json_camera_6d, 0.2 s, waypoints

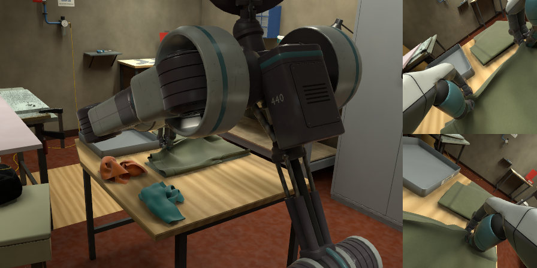R 5 -3 1909, -2 95 30, -56 -26 78, 0, tips 23 54 151, 32 70 155, 5 67 153. L -151 57 1740, -2 95 31, 56 26 -79, 0, tips 22 -53 150, 30 -70 154, 6 -67 152. Base. Camera 1372, 3 -95 -31
{"right": {"position": [0.005, -0.003, 1.909], "rotation": [-0.825, 0.152, -0.544, -0.565, -0.259, 0.784], "gripper": 0.000, "thumb": [0.023, 0.054, 0.151], "index": [0.032, 0.070, 0.155], "middle": [0.005, 0.067, 0.153]}, "left": {"position": [-0.151, 0.057, 1.740], "rotation": [0.829, -0.156, 0.536, 0.558, 0.265, -0.786], "gripper": 0.000, "thumb": [0.022, -0.053, 0.150], "index": [0.030, -0.070, 0.154], "middle": [0.006, -0.067, 0.152]}, "base": [0.000, 0.000, 0.000]}

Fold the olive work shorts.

{"right": {"position": [0.007, -0.020, 1.901], "rotation": [-0.825, 0.152, -0.544, -0.565, -0.250, 0.787], "gripper": 0.000, "thumb": [0.025, 0.077, 0.141], "index": [0.029, 0.049, 0.146], "middle": [0.006, 0.060, 0.149]}, "left": {"position": [-0.148, 0.045, 1.733], "rotation": [0.830, -0.156, 0.536, 0.558, 0.255, -0.789], "gripper": 0.000, "thumb": [0.025, -0.074, 0.141], "index": [0.029, -0.051, 0.146], "middle": [0.006, -0.063, 0.150]}, "base": [0.000, 0.000, 0.000]}
